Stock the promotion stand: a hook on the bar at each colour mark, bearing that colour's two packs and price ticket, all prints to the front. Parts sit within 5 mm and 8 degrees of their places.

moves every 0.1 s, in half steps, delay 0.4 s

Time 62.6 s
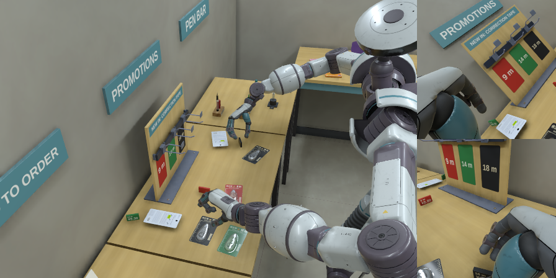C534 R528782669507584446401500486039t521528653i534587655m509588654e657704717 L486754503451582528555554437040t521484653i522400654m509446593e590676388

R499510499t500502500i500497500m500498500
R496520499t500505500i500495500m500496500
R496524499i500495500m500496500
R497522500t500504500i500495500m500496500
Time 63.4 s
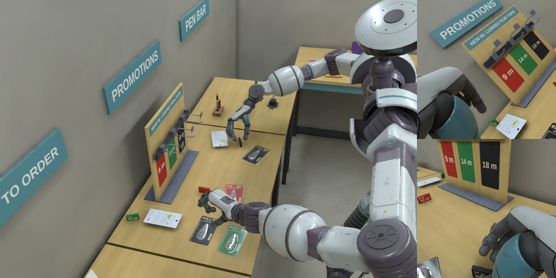C534 R527785669507584446401500486031t522532653i534583655m509584654e656706716 L486754503451582528555554437040t521484653i522400654m509446593e590676388

R500504500t500504500i500494500m500496500
Rt500504500i500494500m500496500
Rt499504500i500494500m500496500
Rt499504500i500494500m500496500
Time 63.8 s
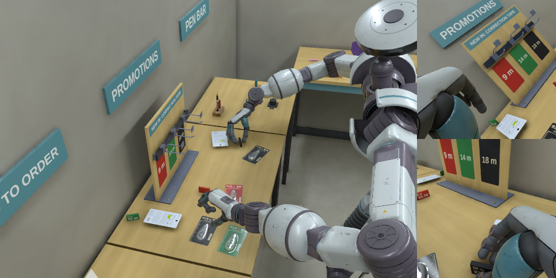C534 R527789669507584446401500486021t522537653i534577655m509579654e655709716 L486754503451582528555554437040t521484653i522400654m509446593e590676388

Rt500505500i500495499m500496500
Rt501500500i500498499m500496500
Rt500502499i499498499m501500500
Rt500506498i499496499m500499499
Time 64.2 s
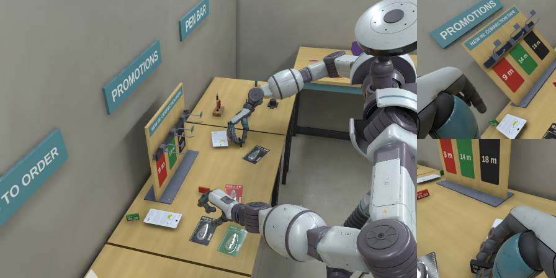C534 R527790669507584446401500486010t522542653i534569655m509574654e655709716 L486754503451582528555555437040t521484653i522400654m509446593e590675388

Rt501511497i499494499m500498499
Rt501512497i499493498m499496498
hold
hold
